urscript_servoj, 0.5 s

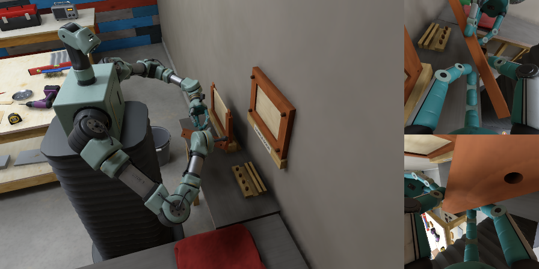R joints 48 33 -59 116 91 -76 -154, 440 9 939, 11 69 -71, -41 -62 -67, 26, tips 0 -52 146, 4 3 146, -5 3 147. L joints 41 57 -61 104 145 -52 70, 435 127 948, 6 -93 -35, -67 -30 68, 22, tips 0 39 146, 7 -4 147, -7 -4 147. Torso joints 415. Base. Camera 366 -965 1841, 5 76 -65, 99 -11 -5
servoj([0.8366, 0.5832, -1.0291, 2.0321, 1.5887, -1.3253, -2.6854]) # right
rq_move(208) # right
set_thumb([0.000, -0.052, 0.146]) # right
set_index([0.004, 0.003, 0.146]) # right
set_middle([-0.005, 0.003, 0.147]) # right
servoj([0.7179, 1.0017, -1.0688, 1.8162, 2.5290, -0.9044, 1.2198]) # left
rq_move(216) # left
set_thumb([0.000, 0.039, 0.146]) # left
set_index([0.007, -0.004, 0.147]) # left
set_middle([-0.007, -0.004, 0.147]) # left
set_torso([0.415])
set_base([0.000, 0.000, 0.0000])

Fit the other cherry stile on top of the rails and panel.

servoj([0.8339, 0.5853, -1.0262, 2.0353, 1.5845, -1.3213, -2.6871]) # right
rq_move(185) # right
set_thumb([0.000, -0.025, 0.141]) # right
set_index([-0.024, -0.014, 0.121]) # right
set_middle([0.025, -0.015, 0.120]) # right
servoj([0.7173, 0.9697, -1.0752, 1.8080, 2.5063, -0.8905, 1.2141]) # left
rq_move(217) # left
set_base([0.000, 0.000, -0.0001])
